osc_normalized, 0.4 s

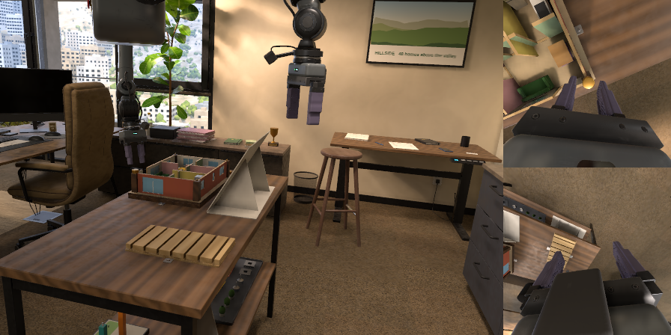R 367 -388 433, 0 0 -100, 0 -100 0, 94. L 48 362 153, 8 -23 -97, -94 -34 0, 40. Base. Camera -89 -1214 544, 36 90 -25, 93 -36 5

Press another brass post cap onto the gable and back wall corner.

[0.000, 0.000, 0.000, 0.000, 0.000, 0.000, -1.00, 0.377, 0.194, 0.074, 0.003, 0.000, 0.134, 0.15, 0.000, 0.000, 0.000]
